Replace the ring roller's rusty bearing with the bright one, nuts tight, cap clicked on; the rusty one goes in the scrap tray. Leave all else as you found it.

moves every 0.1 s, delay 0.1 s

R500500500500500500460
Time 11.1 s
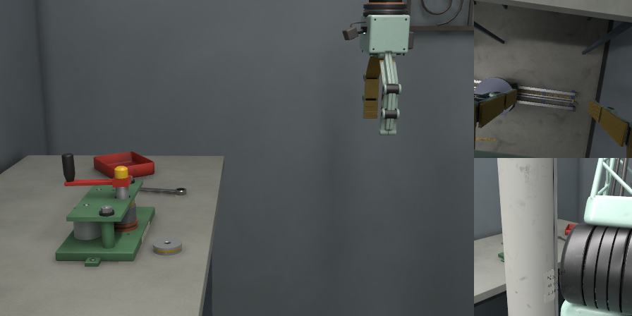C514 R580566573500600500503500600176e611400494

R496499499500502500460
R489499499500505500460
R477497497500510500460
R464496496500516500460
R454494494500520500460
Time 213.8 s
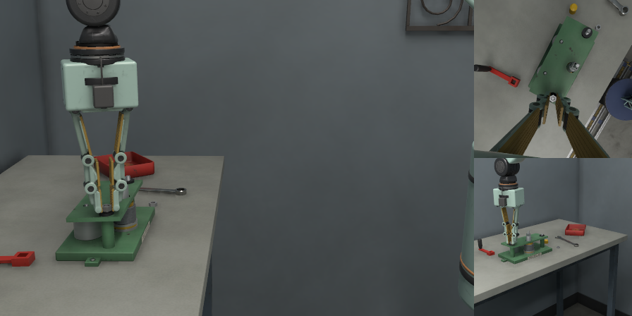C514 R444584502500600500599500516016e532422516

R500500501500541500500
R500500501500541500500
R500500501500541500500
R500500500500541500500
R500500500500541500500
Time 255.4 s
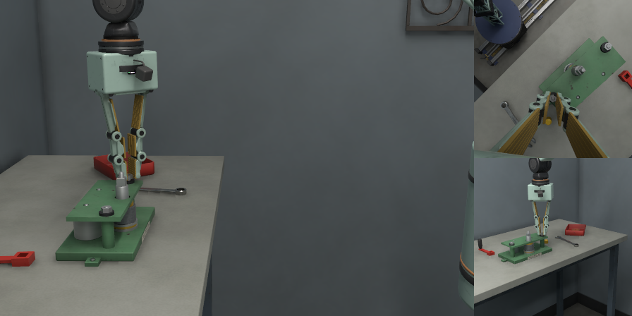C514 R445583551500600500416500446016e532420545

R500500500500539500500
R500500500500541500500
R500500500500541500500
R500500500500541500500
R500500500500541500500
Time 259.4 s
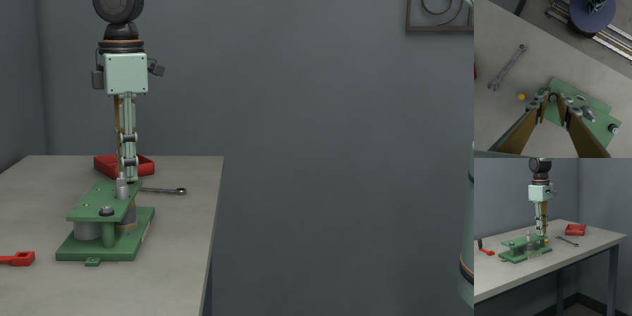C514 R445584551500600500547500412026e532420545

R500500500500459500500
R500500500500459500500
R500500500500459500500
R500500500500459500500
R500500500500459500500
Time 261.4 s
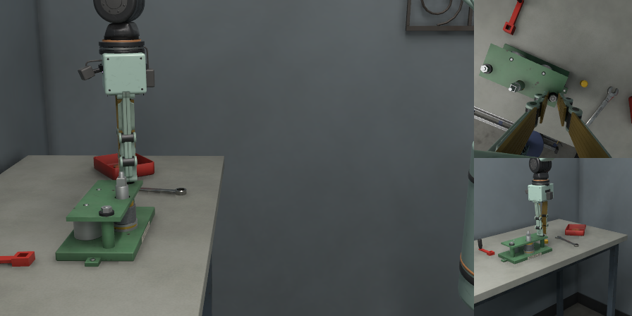C514 R445584551500600500461500592026e532420545

R500500500500459500500
R500500500500459500500
R500500500500459500500
R500500500500459500500
R500500500500459500500
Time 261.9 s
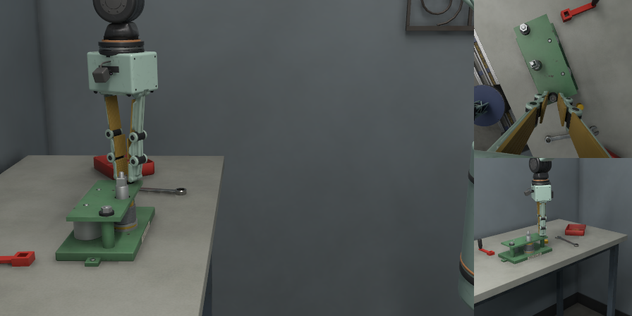C514 R445584551500600500408500538026e532420545

R500500500500459500500
R500500500500459500500
R500500500500459500500
R500500500500459500500
R500500500500460500500
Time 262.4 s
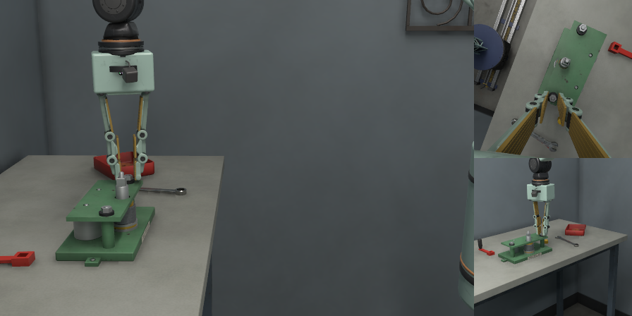C514 R445584551500600500407500462026e532420545

R501500500500472500500
R500500500500488500500
hold
hold
R500500500500501500484
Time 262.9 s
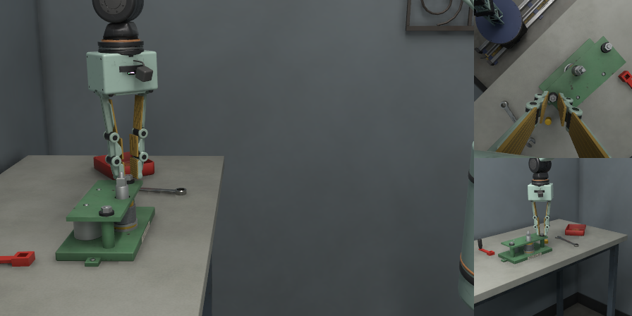C514 R445584551500600500420500440026e532420545

hold
hold
hold
hold
R500500500500512500500
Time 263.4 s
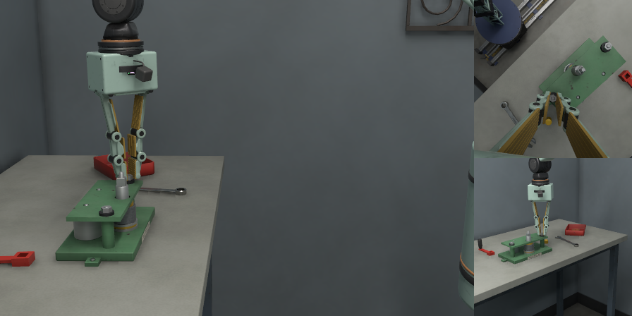C514 R445584551500600500419500442016e532420545

R500500500500529500500
R500500500500539500500
R500500500500541500500
R500500500500541500500
R500500500500541500500
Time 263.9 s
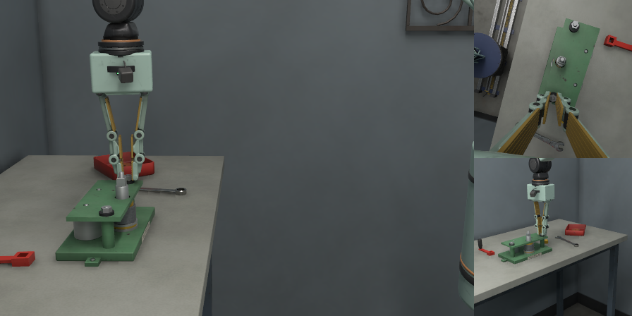C514 R445584551500600500400500503016e532420545

R500500500500541500500
R500500500500541500500
R500500500500541500500
R500500500500541500500
R500500500500541500500
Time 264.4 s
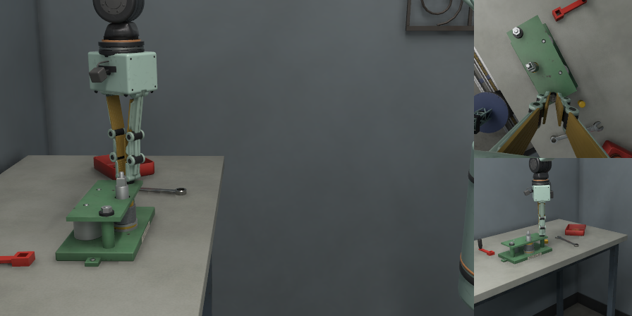C514 R445584551500600500437500578016e532420545

R500500500500540500500
R500500500500540500500
R500500500500540500500
R500500500500540500500
R500500500500539500500
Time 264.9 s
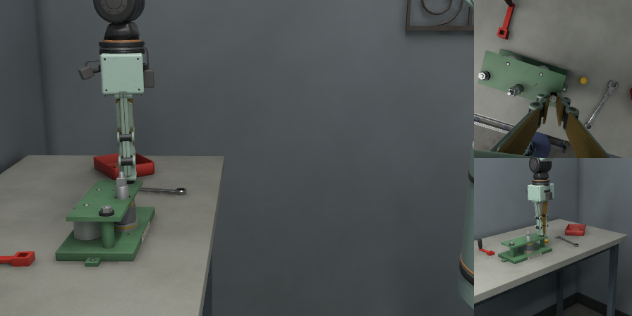C514 R445584551500600500500500600016e532420545

R500500500500539500500
R500500500500540500500
R500500500500540500500
R500500501500539500500
R500500501500539500500
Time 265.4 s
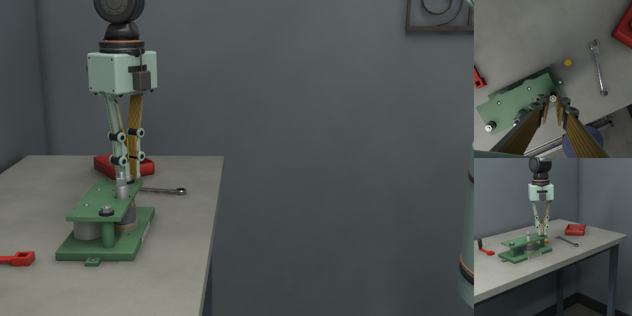C514 R445584551500600500568500573016e532420545

R500500500500540500500
R500500500500540500500
R500500501500540500500
R500500501500540500500
R500500501500541500500
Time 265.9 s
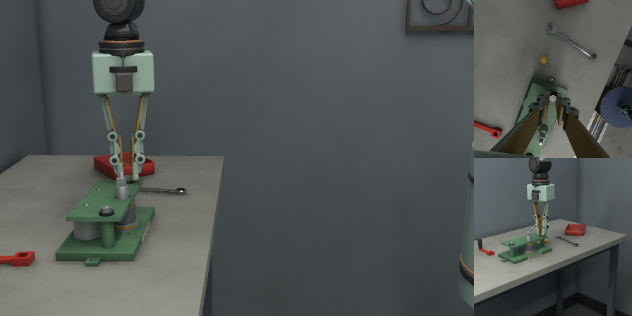C514 R445584551500600500600500506016e532420545

R500500500500541500500
R500500501500541500500
R500500501500541500500
R500500501500541500500
R500500500500541500500
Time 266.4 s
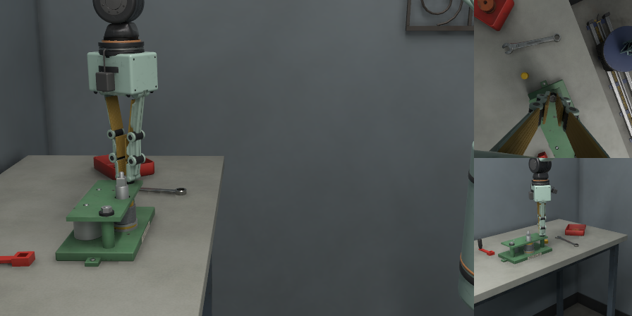C514 R445584551500600500575500434016e532420545

R500500501500541500500
R500500501500541500500
R500500501500540500510
R500500500500529500500
hold
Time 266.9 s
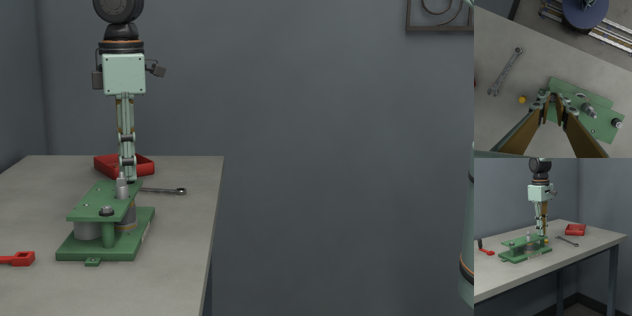C514 R445584551500600500514500401021e532421545

R500500500500502500500
R500500500500499500500
R500500500500487500500
R500500500500471500500
R500500500500461500500
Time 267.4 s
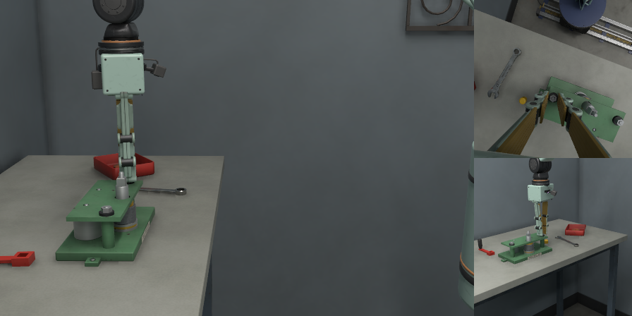C514 R445584551500600500539500408026e532421545

R500500500500459500500
R501500500500459500500
R501500500500459500500
R500500500500459500500
R499500500500459500500
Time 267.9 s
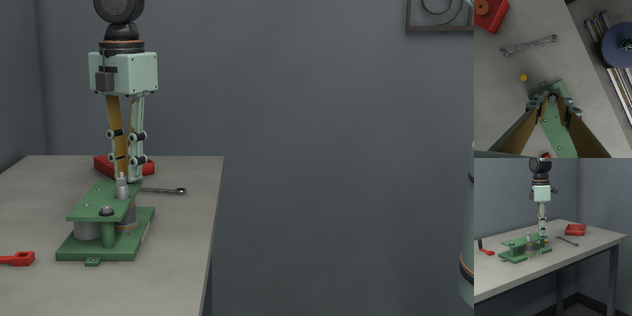C514 R445584551500600500593500462026e532420545

R500500500500459500500
R500500500500459500500
R500500500500459500500
R500500500500459500500
R500500500500460500500
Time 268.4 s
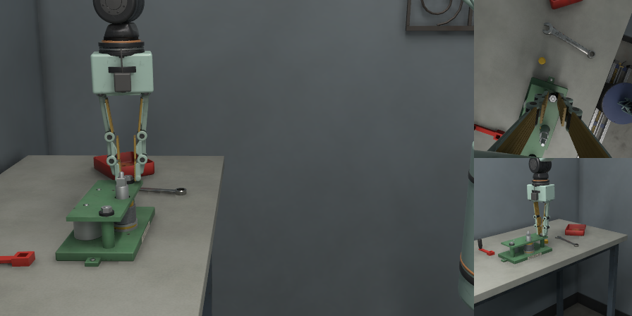C514 R445584551500600500595500531026e532420545

R500500500500460500500
R500500500500460500500
R500500500500461500500
R500500500500461500500
R500500500500460500500
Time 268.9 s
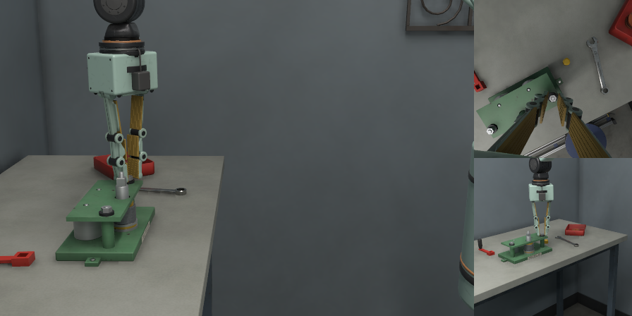C514 R445584551500600500541500591026e532420545

R500500500500460500500
R500500500500461500500
R500500500500461500500
R500500500500461500500
R500500500500460500500
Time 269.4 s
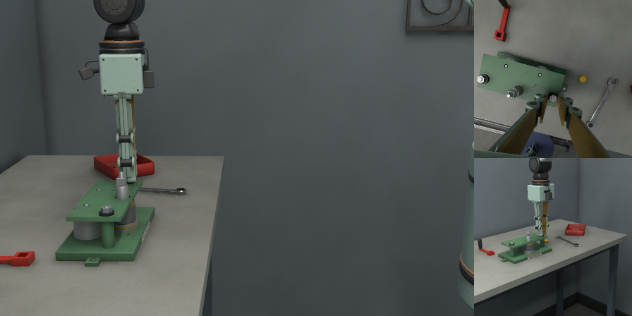C514 R445584551500600500475500597026e532420545

R500500500500460500500
R500500500500460500500
R500500500500459500500
R500500500500459500500
R500500500500459500500
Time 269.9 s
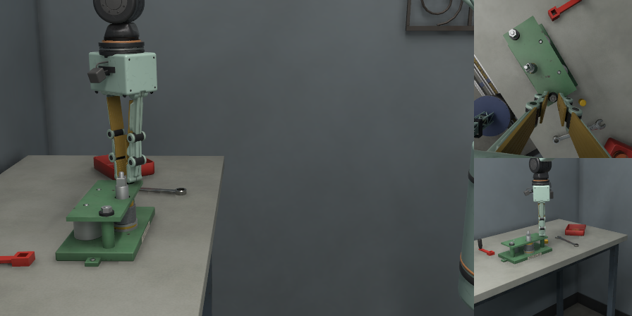C514 R445584551500600500411500545026e532420545

R500500500500459500500
R500500500500459500500
R500500500500459500500
R500500500500459500500
R500500500500459500500
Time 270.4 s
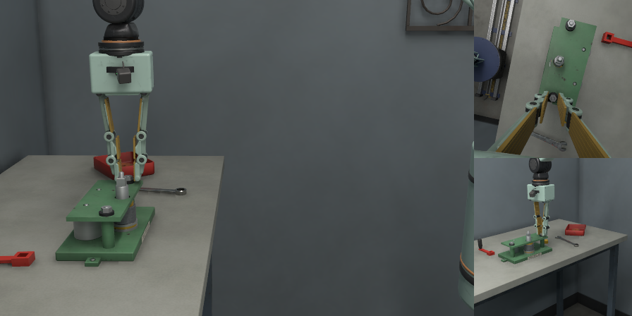C514 R445584551500600500405500470026e532421545

R500500500500460500484
R500500500500471500500
R500500500500488500500
hold
hold
